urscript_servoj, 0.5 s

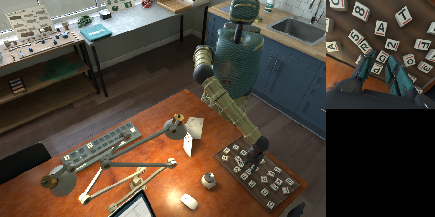R joints 112 -11 53 75 -54 -60 87, 729 290 73, 0 0 -100, 32 95 0, 36. Torso joints 571. Base. Camera 1584 134 1301, -64 -30 -71, -40 92 -3
servoj([1.9505, -0.1853, 0.9282, 1.3144, -0.9414, -1.0513, 1.5270])
rq_move(172)
set_torso([0.571])
set_base([0.000, 0.000, 0.0000])

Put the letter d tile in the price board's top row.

servoj([1.9497, -0.2255, 0.8724, 1.2862, -0.8910, -1.0099, 1.7389])
set_base([0.000, 0.000, 0.0003])
